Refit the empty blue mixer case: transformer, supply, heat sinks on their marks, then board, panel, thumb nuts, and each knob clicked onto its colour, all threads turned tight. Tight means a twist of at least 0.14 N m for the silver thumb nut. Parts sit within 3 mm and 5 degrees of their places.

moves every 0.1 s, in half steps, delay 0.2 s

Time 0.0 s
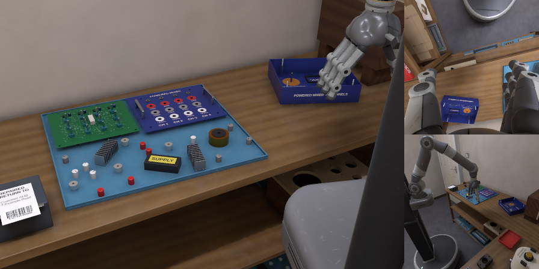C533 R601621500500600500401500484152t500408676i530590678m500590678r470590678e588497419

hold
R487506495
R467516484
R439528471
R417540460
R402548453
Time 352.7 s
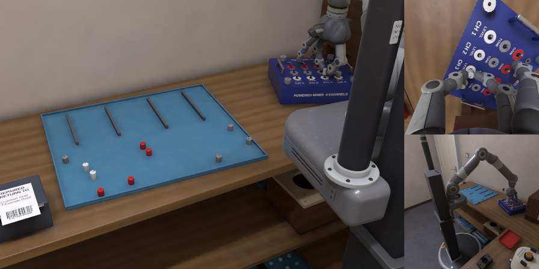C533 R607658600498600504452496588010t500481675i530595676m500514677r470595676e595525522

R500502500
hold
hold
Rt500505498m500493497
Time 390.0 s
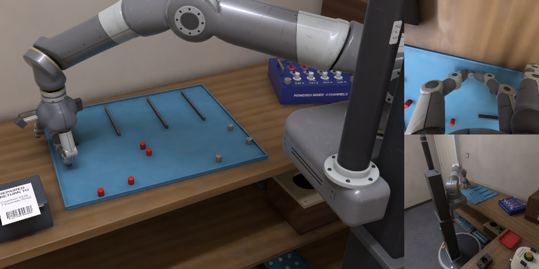C533 R415676504497600504444495583014t500479675i530619662m500516677r470618662e503568472

Rt500510497i500494505m500487495r500495504
Rt500509497i500494505r500494504
Ri500495504r500494504
Ri500496502m500486495
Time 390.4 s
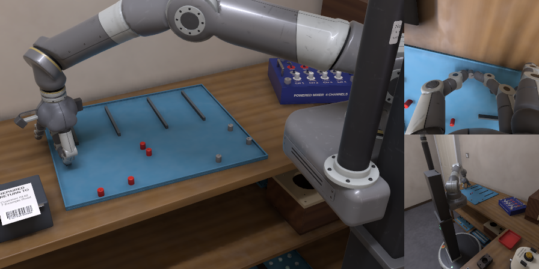C533 R415676504497600504444495583011t500481674i530613667m500515676r470613667e503568472

R500496500r500495503
R501476502r500494503
R505448504
R518420509i500505497r500495503
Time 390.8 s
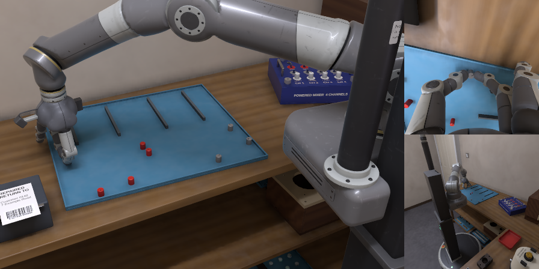C533 R415675504497600504444495583010t500481674i530604673m500515676r470607671e503568472

R537404518r500494503
R563410535
R588428547
R602456554r500497501
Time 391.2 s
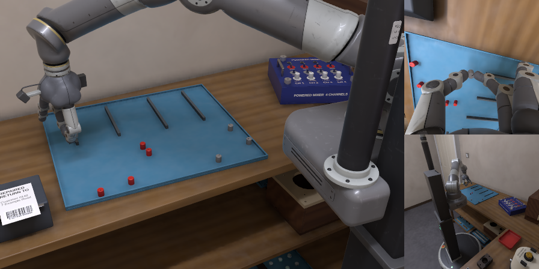C533 R421657507497600504444495583010t500481674i530606671m500515676r470599675e507554472

R610480558
R614494558
R615498559499498498500
R614500560e551456521
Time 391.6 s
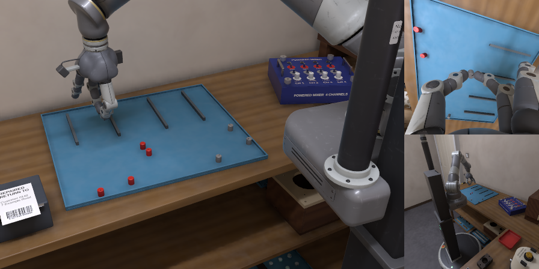C533 R444649519496600504444495583010t500481674i530608670m500515676r470595676e520534475

R614500560
R613500559
R614500560
R614500560
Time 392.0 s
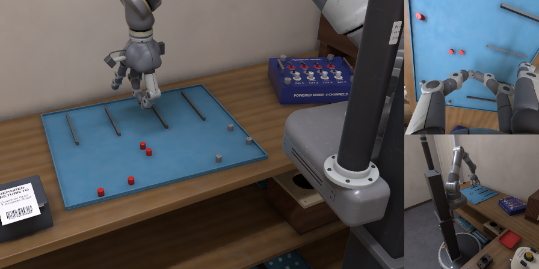C533 R469649532496600504443495582010t500481674i530608670m500515676r470595676e533522481

R614500560
R612500561
R612500561
R614500560501498497500
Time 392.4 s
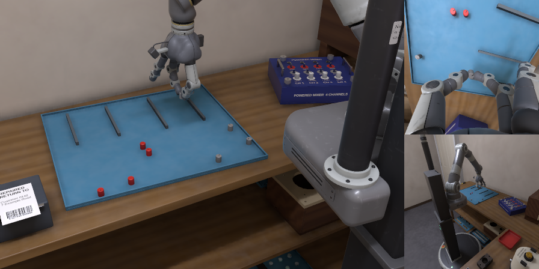C533 R495649546497600504443495582010t500481674i530608670m500515676r470595676e545516487

R613500559
R613500559
R613500559
R614500560
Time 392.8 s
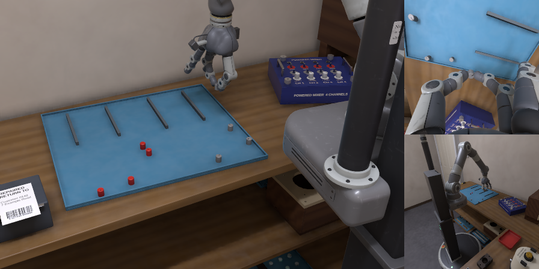C533 R520649559497600504442495582010t500481674i530608670m500515676r470595676e556513493

R614498560
R612500561
R611500560
R613500559e540512533
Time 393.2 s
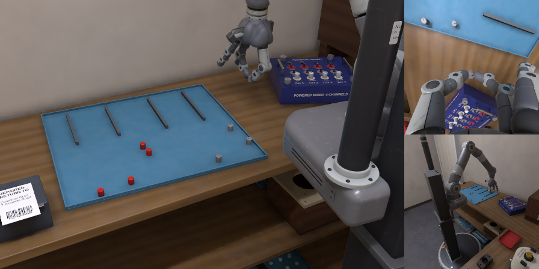C533 R546649573497600504442495582010t500481674i530608670m500515676r470595676e567512500

R614500560e541514535
R613500559e545518537
R614500560502498499500e548522538
R614500560t500508498m500485494r500499500e548526538
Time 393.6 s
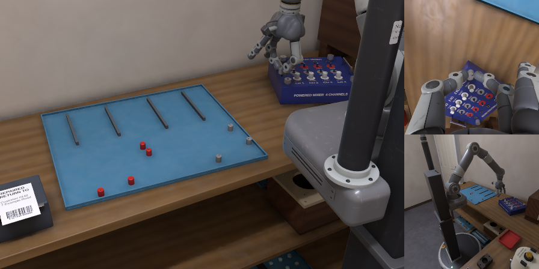C533 R571649586497600504442496582010t500481674i530608670m500515676r470595676e577515508

R614500560e549530539
R614500560e551534540
R610502558e551538540
R598510552e546540539
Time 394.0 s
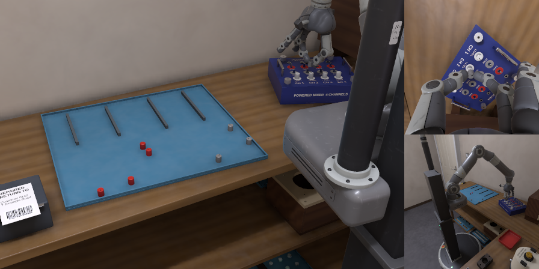C533 R596649600498600504441496581010t500480675i530608670m500514676r470594676e588521517

R583518543e539542536
R550526527e525534526
R520528511e511520517
R503518501e503508508
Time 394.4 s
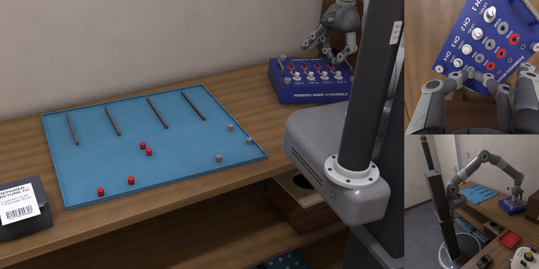C533 R617652610498600503442496581010t500480675i530608670m500514676r470594676e599530525

R499508498e499502503
R500504500e498502501
R500502500500498500500e499502503
hold
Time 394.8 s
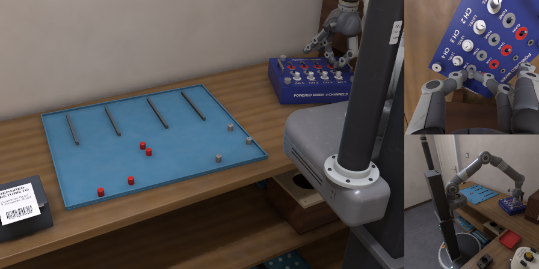C533 R618656611498600504442495581010t500480675i530608670m500514676r470594676e600533528

hold
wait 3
R497504499
R496512501499502503500
R497514502
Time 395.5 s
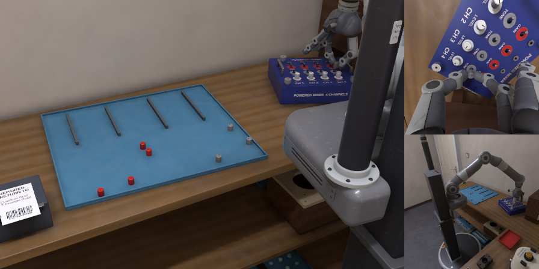C533 R618656611498600504441496581010t500480675i530608670m500514676r470594676e600533528

R498512501500500500500
R499506498
R499502498
hold
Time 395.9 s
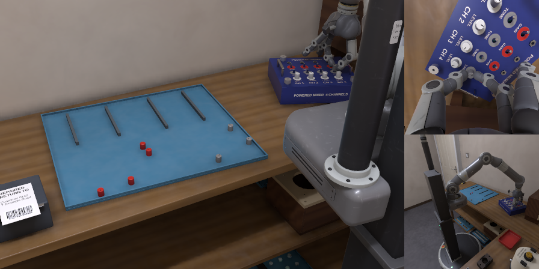C533 R617659611497600504441495581010t500480675i530608670m500514676r470594676e601534529

hold
R500502500t500505498m500493497
Rt500501500m500499500
R500502500t500498500m500501500
